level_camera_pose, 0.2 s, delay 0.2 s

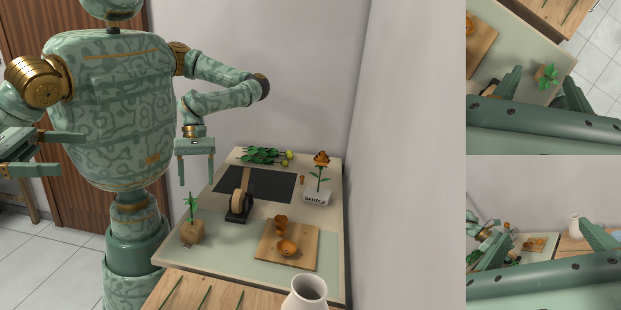R -300 227 502, 99 7 8, 8 5 -100, 110. L -104 426 742, 4 91 -41, -100 0 -8, 68. Base. Camera 626, 0 42 91, 100 1 0
R425557376599507508508505400110 L474606435504591459400500492068 B500500500

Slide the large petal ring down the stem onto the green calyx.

L485609432506591458401500486068
